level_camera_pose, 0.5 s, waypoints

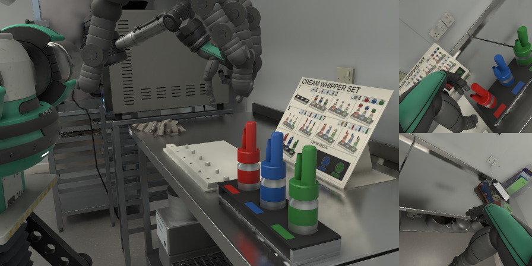R -28 28 287, -1 100 0, 99 1 -13, 96, tips 15 -12 123, 21 106 124, 4 106 125, -13 107 122, -28 104 102. L 60 148 927, 1 100 0, -100 1 -2, 50, tips 15 -14 124, 24 -79 125, 6 -79 125, -10 -40 66, -21 -39 59. Base. Camera 426, -1 25 97, 100 3 0
R493507322499600500599501487096t500500500i500500500m500500500r500500500l500500500 L515537482501600500400501498050t500500500i500500500m500500500r500500500l500500500 B500500500

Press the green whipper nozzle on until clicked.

L500538505500600501401500515050
